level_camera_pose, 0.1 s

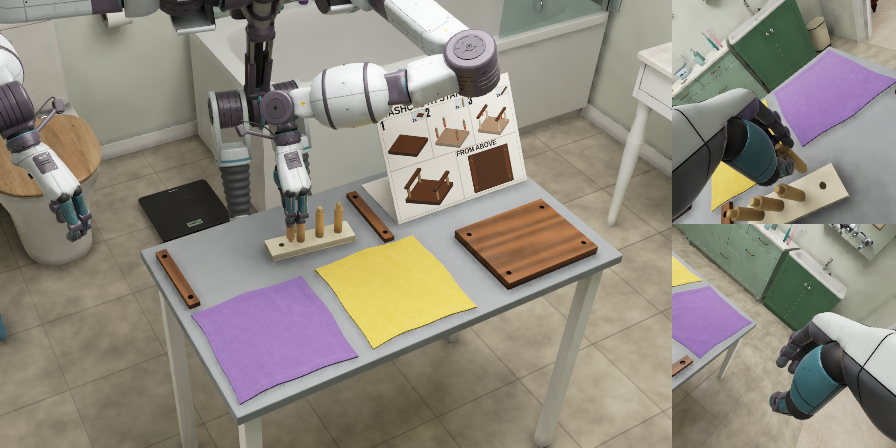R -504 1102 1311, 1 100 1, 66 0 -75, 40, tips 21 28 153, 34 88 155, 9 89 154. L -75 1282 1570, 0 100 0, -39 0 92, 10, tips 21 -44 153, 34 -77 155, 9 -70 154. Base. Camera 2221, 2 64 77, 100 -2 0
R374775578501600501566500425040t500500500i500500500m500500500 L481820643500600500461500592010t500500500i500500500m500500500 B500500500

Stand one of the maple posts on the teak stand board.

R374776578501600501566500425040i500500499m501500500 L491815636500600501462500592000t502488496i499509497m499504498
